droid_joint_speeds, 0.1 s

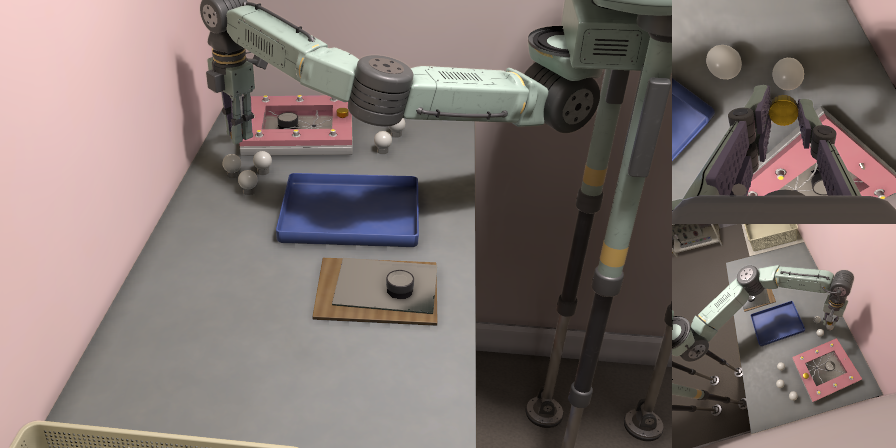R joints -34 101 85 70 -99 -98 -86, 841 -17 104, 0 -1 -100, 75 -66 0, 25. Torso joints 580. Base. Camera 433 1373 860, 12 -81 -57, -99 -14 -2

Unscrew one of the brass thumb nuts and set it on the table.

[-0.39, -0.16, -0.13, 0.07, 0.16, -0.04, 1.84, 0.88, 0.000, 0.000, 0.000, 0.00]
